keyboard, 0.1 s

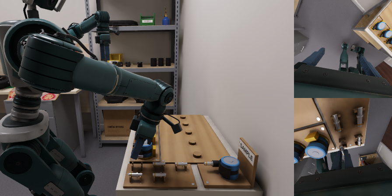R -43 334 544, -37 93 2, -4 1 -100, 9. L -234 86 1123, 0 100 0, 39 0 -92, 110. Base. Camera 387, -1 28 96, 100 2 0

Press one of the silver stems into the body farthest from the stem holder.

R> a1 r5 w19 x9
